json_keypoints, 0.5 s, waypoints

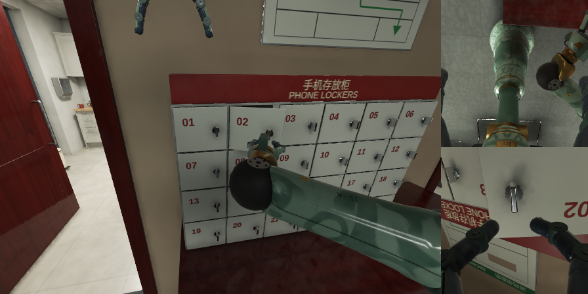R 446 -181 1273, 86 -50 0, 50 86 0, 20, tips 0 -16 96, 0 15 97. L 413 -3 1471, 0 0 -100, 0 -100 0, 83, tips 0 50 96, 0 -49 97. Camera 122 -17 1396, 92 -17 -36, -18 -98 0
{"right": {"points": [342.6, -121.0, 1272.5, 436.1, -198.8, 1272.9, 456.4, -164.0, 1272.8], "thumb": [0.0, -15.7, 96.3], "index": [0.0, 15.4, 96.6]}, "left": {"points": [413.5, -3.0, 1590.8, 413.3, -54.5, 1470.7, 413.2, 48.7, 1470.9], "thumb": [0.0, 49.7, 96.4], "index": [0.0, -49.3, 96.7]}}

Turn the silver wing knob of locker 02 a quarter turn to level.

{"right": {"points": [390.5, -148.4, 1274.2, 484.1, -226.1, 1274.6, 504.3, -191.4, 1274.4], "thumb": [0.0, -15.8, 96.4], "index": [0.0, 15.6, 96.6]}, "left": {"points": [413.5, -3.0, 1590.7, 413.4, -54.5, 1470.7, 413.3, 48.7, 1470.8]}}
